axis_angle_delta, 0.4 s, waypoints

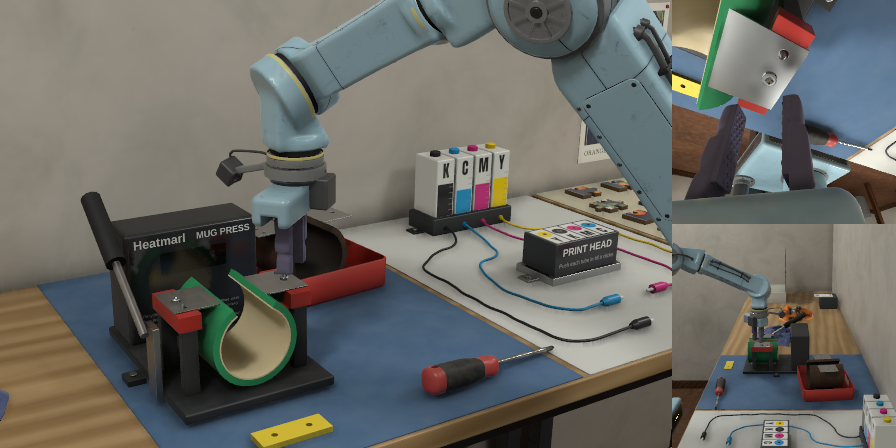R 470 312 142, 0 0 -100, 67 -74 0, 30. Camera -409 760 497, 83 -47 -31, -49 -87 0

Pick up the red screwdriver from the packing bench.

position: -2.5 -2.1 1.4; rotation: 0.00 0.00 1.00 50.0
